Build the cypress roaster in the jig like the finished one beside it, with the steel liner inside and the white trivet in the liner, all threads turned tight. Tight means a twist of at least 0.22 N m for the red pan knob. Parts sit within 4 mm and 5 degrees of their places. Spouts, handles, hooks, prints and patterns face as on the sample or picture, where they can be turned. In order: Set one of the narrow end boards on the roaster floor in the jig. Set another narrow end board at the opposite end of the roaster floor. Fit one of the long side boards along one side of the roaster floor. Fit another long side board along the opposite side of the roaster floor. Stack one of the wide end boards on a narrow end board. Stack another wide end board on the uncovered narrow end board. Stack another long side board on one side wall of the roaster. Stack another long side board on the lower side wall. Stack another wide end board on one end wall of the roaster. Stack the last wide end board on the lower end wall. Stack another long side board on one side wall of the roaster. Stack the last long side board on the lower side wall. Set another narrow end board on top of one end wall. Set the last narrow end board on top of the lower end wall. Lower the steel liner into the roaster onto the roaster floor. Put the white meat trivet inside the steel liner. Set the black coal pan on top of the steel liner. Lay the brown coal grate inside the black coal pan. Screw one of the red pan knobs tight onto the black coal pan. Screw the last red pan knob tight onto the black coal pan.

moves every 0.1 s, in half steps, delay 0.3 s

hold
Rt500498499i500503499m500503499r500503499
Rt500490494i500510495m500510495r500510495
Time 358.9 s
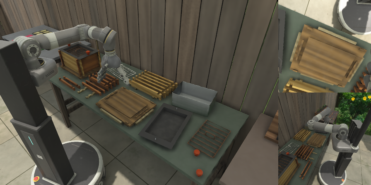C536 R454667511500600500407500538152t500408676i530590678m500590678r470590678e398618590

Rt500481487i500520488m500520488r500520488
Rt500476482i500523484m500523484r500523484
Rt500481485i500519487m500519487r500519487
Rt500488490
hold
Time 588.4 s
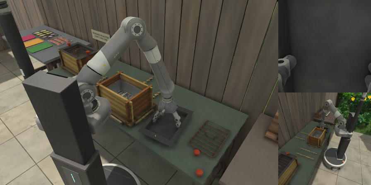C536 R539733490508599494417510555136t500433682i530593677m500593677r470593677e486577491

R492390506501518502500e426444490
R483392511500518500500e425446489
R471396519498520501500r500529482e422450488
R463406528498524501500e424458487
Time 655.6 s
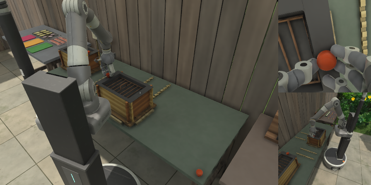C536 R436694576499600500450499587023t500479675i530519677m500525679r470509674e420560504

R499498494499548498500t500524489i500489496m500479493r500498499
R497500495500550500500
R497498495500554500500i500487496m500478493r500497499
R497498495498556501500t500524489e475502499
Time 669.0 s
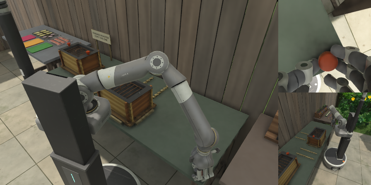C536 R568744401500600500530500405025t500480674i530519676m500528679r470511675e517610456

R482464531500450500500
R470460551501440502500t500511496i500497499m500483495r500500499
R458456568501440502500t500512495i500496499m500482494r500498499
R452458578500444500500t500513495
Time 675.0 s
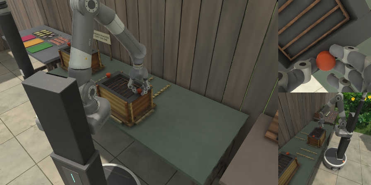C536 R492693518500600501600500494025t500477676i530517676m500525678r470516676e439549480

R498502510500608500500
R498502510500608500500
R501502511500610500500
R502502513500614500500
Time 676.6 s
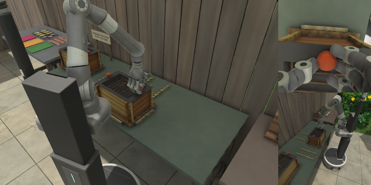C536 R492693522500600499435500424026t500478676i530518676m500527679r470516676e426555496

R498502501502498499500t500497500i500503500m500502500r500503500
R497502499502482499500t500496500i500505500m500504500r500505500
R495502498500460500500t500492500i500510501m500507500r500510501
R495500494500432500500i500511501m500505499r500510501
R496500491500406500500i500506501m500500499r500508501
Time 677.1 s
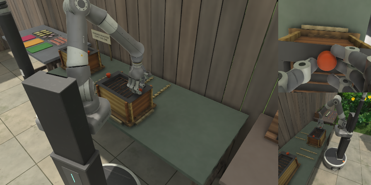C536 R491693522501600500443500418033t500474676i530522676m500530679r470519676e426554495

R497498490500392500500t500498500i500502501m500496500r500504501
R499498489500388500500r500502501
R501500488500388500500
R504500489500390500500m500499500
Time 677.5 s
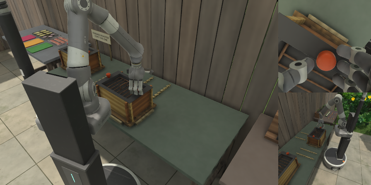C536 R490693521501600500501500400040t500468676i530530678m500532678r470528677e431551488

R504500491500394500500
R505500493498396501500
R508500494498398501500
R509500496501398502500
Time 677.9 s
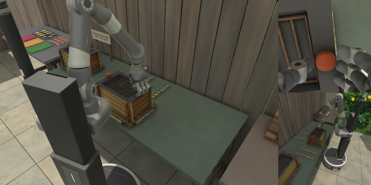C536 R491693519501600501575500434038t500468676i530529678m500530678r470529678e437549482

R510500497501398502500
R511500499500398500500
R510500502500398500500
R508500503500398500500
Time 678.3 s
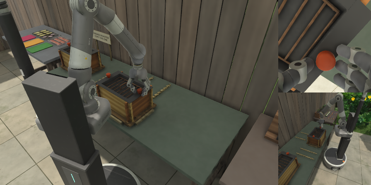C536 R493693518500600501600500506038t500468676i530529678m500530678r470529678e441549479

R509500504500398500500
R507500505500396500500
R506500508500394500500
R504500509500394500500
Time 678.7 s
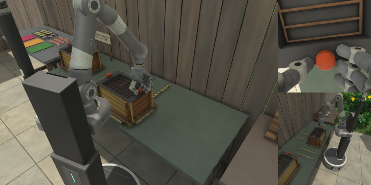C536 R495693518500600500566500575038t500468676i530529678m500530678r470529678e445549478

R503500510500394500500
R502500508500404500500
R499500507500424500500
R498500505500440500500
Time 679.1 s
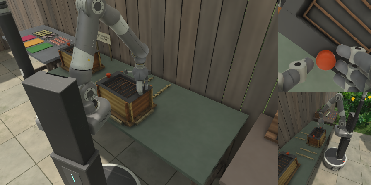C536 R496693520500600500482500598038t500468676i530529678m500530678r470529678e448550476

R498500505500444500500
R499500503500456500500
R499500503500480500500
hold
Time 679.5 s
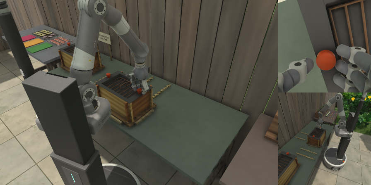C536 R495693522500600499439500579038t500468676i530529678m500530678r470529678e450550475

hold
hold
Rt500506500i500492500m500494500r500492500
Ri500490500r500490500
Rt500506500i500495500m500494500r500495500
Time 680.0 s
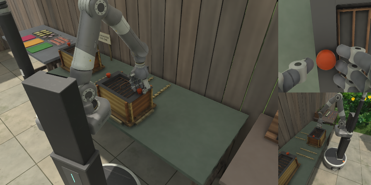C536 R495693522500600499436500576038t500468676i530529678m500530678r470529678e450550475

Rt500506500i500496500m500499500r500496500
Rt500501499i500499500m500498499r500499500
Rt500505498i500497499m500496498r500497499
Rt500509496i500495498m500493498r500495498
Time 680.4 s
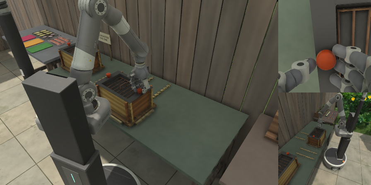C536 R495693522500600499436500577027t500475676i530522678m500525679r470521678e450550475

Rt500511496i500494498m500492498r500494498
Rt500511496i500494498m500492498
Rt500511496i500493498m500491497r500497499
Rt500512496i500492498m500490497r500497499
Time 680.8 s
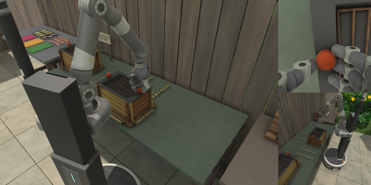C536 R495693522500600500436500577024t500477675i530520678m500524678r470516677e450550475

hold
hold
R501498497500524500500
R502498495500552500500
R503498492500578500500
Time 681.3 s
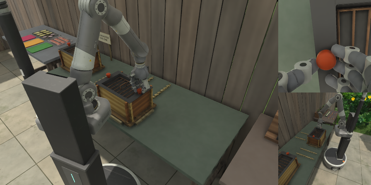C536 R495693522500600500436500577023t500478675i530520678m500524678r470513675e450550475

R502498490500596500500m500489497r500499500
R499498489500606500500t500512496
R497498490500608500500
R496498491500606500500t500511496
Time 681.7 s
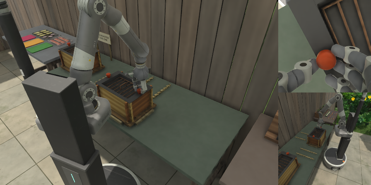C536 R496693520499600500486500599023t500478675i530520678m500524678r470512675e449550476

R494498492500602500500m500490497r500501500
R492498493500602500500t500510497i500493498
R491500496500602500500m500491498r500501501
R490500498500602500500i500494498
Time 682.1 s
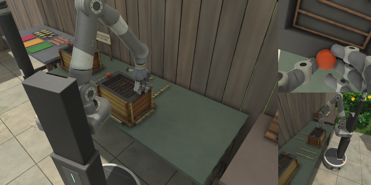C536 R495693518500600501569500572023t500478675i530520678m500524678r470512675e445549477

R491498500500604500500t500509496
R490500503500604500500t500509497r500501500
R489500505500602500500t500508497i500495498m500492497e478502518
R489498505500602500500
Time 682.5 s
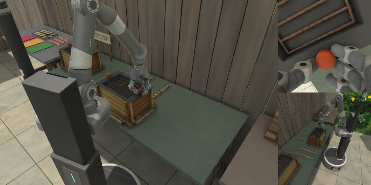C536 R493693517500600501599500512023t500478675i530519678m500524679r470513676e442549478

R491500509500602500500
R494500510500602500500
R496498511500604500500t500509497i500494498
R497500513500606500500m500491498
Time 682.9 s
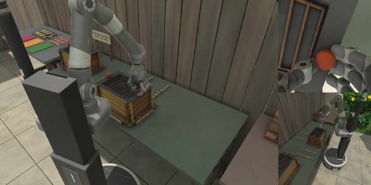C536 R490693519500600500572500431023t500478675i530520678m500524678r470514676e437549482

R500500513500608500500
R502500513500610500500
R504500512500596500500
R504500509500574500500
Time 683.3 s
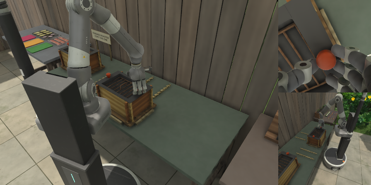C536 R490693521500600500499500400023t500478675i530520678m500524679r470514676e432551488

R505500506500560500500
R504500504500556500500
R504500503500538500500
R501500502500514500500
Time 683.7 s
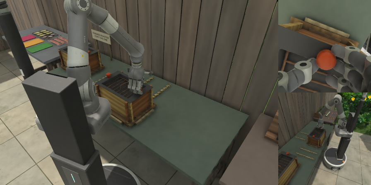C536 R491693523500600500450500414023t500478675i530520678m500524679r470514676e428554494

Rt500507497m500491497
hold
Rt500507498i500495499m500492498
Rt500503499i500498499m500497499
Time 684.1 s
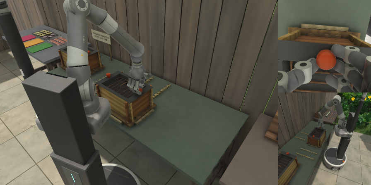C536 R491693523500600500436500424023t500478675i530520678m500524679r470514676e426555496

R502500499t500499500i500501500m500501500
Rt500498500i500502500m500502500r500502500
R504500498t500497500i500503500m500503500r500504500
R501500497500482500500t500496500i500504500m500504500r500505500
R498500496500456500500t500493500i500507500m500506500r500511501
R496500493500426500500r500511501
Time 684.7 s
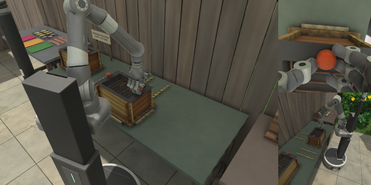C536 R491693523500600500436500423028t500476675i530522678m500527679r470516676e426555496

R495500489500402500500m500500499r500509501
R497498490500390500500
R499498489500390500500r500502501
R502500490500392500500m500499500
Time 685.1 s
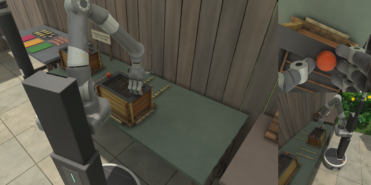C536 R491693522500600500483500401039t500470675i530529678m500532679r470527677e430552491

R502500490501394502500
R504500491501394502500
R507500492500396500500
R508500494500396500500
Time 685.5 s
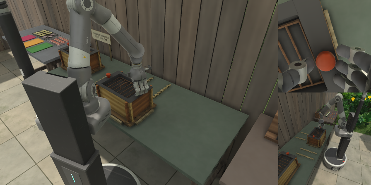C536 R491693519500600500569500428038t500469675i530529678m500530678r470529678e436550484

R507500496500398500500
R510500497500400500500
R511500499500400500500
R510498502500400500500
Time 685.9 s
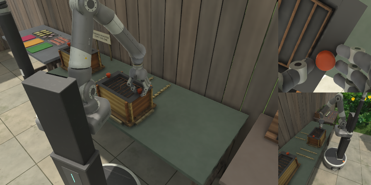C536 R493693518500600500600500499038t500469675i530529678m500530678r470529678e440549480

R508498503500400500500
R509500504500398500500
R508500507500396500500
R506500508500394500500
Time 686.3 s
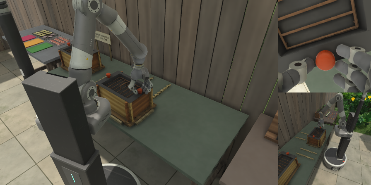C536 R495693518500600500579500561038t500469675i530529678m500530678r470529678e444549478

R504500507500394500500
R503500510500394500500
R501500511500398500500
R499500507500414500500
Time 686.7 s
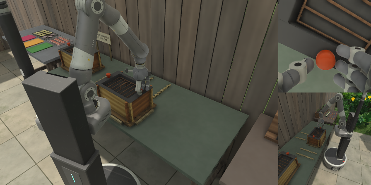C536 R496693520500600500500500600038t500469675i530529678m500530678r470529678e448549477

R498500505500438500500
R499500503500468500500
hold
hold
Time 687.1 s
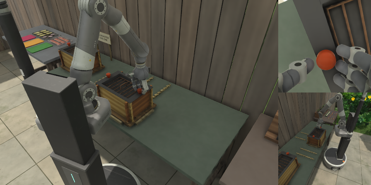C536 R496693522500600500448500586038t500469675i530529678m500530678r470529678e450550475

Rt500504500i500495500m500495500r500495500
Rt500510500m500489500
Ri500495500m500494500r500495500
Rt500504501i500495500m500501500r500495500
Rt500499500i500495500r500495500
